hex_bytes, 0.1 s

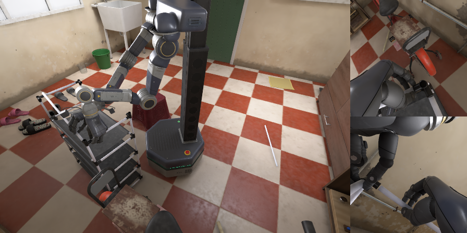R -499 655 610, -44 78 -44, -45 -62 -64, 7, tips 16 35 124, 24 57 125, 5 55 125, -10 43 56, -22 42 51. L -396 662 560, -41 91 10, -72 -39 57, 8, tips 15 -33 124, 25 -57 126, 6 -56 124, -10 -43 56, -22 -42 51. Base. Camera 1392, 1 67 74, 100 -1 0

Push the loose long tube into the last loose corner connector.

800800800800800800FE8800800800800800800800800800800800800800800800800800800800800800FFF800800800800800800800800800800800800800800800800800800
